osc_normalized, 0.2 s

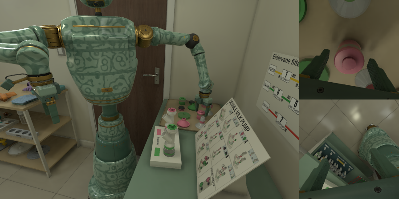R 420 -197 1091, 1 1 -100, -87 -50 -1, 80. L 168 620 853, -1 0 -100, 96 27 -1, 74. Base. Camera 976 12 1366, -88 25 -40, 27 96 0

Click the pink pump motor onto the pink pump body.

[0.000, 0.000, 0.000, 0.000, 0.000, 0.000, -0.46, 0.001, 0.000, -0.077, 0.000, 0.000, 0.000, -0.35, 0.000, 0.000, 0.000]
